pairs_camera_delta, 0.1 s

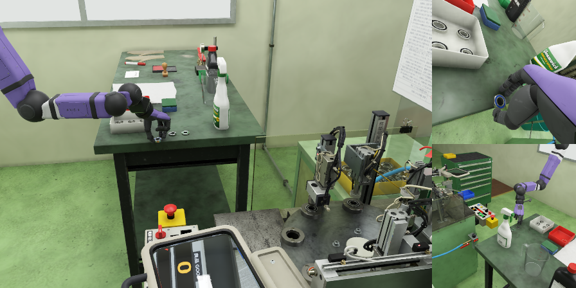R -217 -26 1346, 3 89 46, 57 -39 72, 36, tips 15 23 122, 24 74 123, 6 73 122, -8 29 72, -17 31 63. Base. Camera 668, 1 -89 -46

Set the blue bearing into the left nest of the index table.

position x=+0 y=+3 z=+0 rotation rx=+5.0 ry=+2.3 rz=-4.4 grip=+1 thumb thumb_x=+0 thumb_y=-1 thumb_z=+0 index index_x=+0 index_y=+0 index_z=+0 middle middle_x=+0 middle_y=+1 middle_z=+0 ring ring_x=+0 ring_y=+1 ring_z=+3 little little_x=+0 little_y=+0 little_z=+4 | base forward=+0 left=+0 turn_left=+0.0
